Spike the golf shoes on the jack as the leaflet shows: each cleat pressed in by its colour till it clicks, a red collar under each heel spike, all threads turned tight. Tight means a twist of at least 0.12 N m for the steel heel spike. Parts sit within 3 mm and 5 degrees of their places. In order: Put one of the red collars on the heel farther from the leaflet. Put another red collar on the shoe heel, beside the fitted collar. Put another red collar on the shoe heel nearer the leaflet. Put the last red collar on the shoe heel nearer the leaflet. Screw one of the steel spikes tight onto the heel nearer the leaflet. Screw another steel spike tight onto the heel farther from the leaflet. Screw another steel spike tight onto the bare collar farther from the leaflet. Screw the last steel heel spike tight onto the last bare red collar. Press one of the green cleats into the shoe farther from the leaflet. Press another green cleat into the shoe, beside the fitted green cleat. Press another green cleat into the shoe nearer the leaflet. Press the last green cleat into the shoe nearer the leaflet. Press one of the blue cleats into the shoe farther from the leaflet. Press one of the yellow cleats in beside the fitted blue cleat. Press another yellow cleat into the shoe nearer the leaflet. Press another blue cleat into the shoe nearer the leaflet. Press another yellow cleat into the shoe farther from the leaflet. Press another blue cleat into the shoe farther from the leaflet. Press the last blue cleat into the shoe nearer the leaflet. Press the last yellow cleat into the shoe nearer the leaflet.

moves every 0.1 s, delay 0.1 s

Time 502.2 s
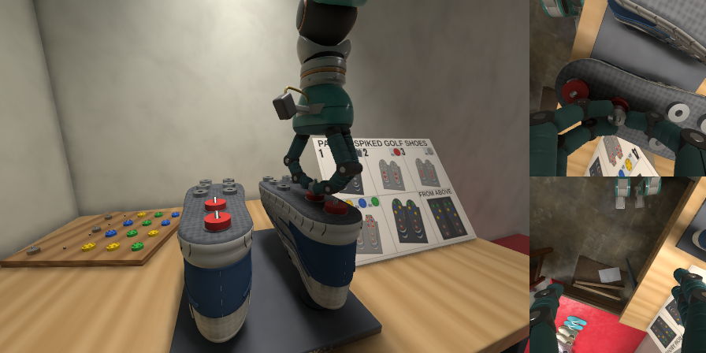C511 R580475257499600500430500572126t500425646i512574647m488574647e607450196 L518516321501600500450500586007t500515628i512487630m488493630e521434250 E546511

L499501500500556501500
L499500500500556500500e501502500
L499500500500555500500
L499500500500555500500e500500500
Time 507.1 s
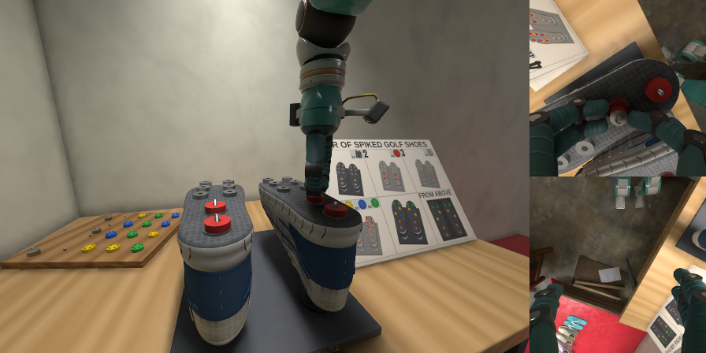C511 R579476257499600500430500572126t500425646i512574647m488574647e607450196 L518517321500600500478500403019t500519629i512483631m488483631e523442248 E546511

hold
hold
hold
Lt500494500i500505500m500505500
hold
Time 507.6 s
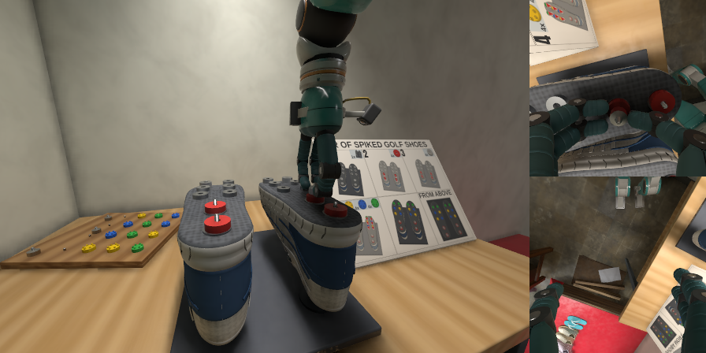C511 R579476257499600500430500572126t500425646i512574647m488574647e607450196 L518517321500600501498501400019t500519629i512483631m488483631e523442248 E546511

L500500500499501500500t500499500i500505500m500505500
L500500501500502500500t500501500i500505500m500505500
L500500502500504500500i500505500m500501500e499495501
L500500501500507500500i500505500m500499500
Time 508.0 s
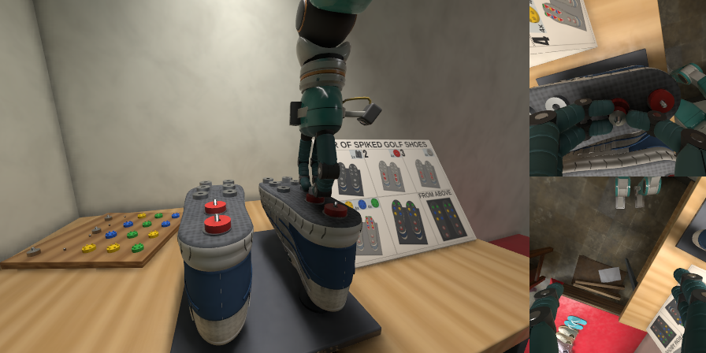C511 R579475257499600500430500572126t500425646i512574647m488574647e607450196 L518517321500600500495500400012t500518630i512489631m488488631e523440248 E546511

L500500500500515500500i500502500
L500499500500525500500t500496498i500501499m500503499
L500500500500539500500t500494497i500503498m500505498e498491503
L500501500500551500500t500496498i500502498m500504499
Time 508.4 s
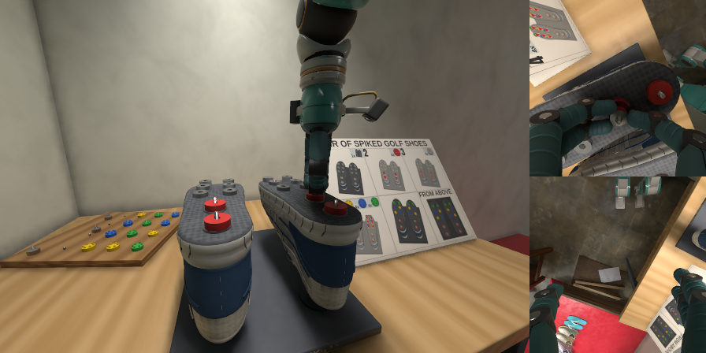C511 R579475257499600500430500572126t500425646i512574647m488574647e607450196 L518516321500600500466500406011t500518630i512490631m488488630e523439248 E546511

L499500500500557500500t500496498
L499500501499558500500m500503499
L500500501499557500500t500495498i500503498
L500500501500557500500t500494497i500504497m500504498e500499500
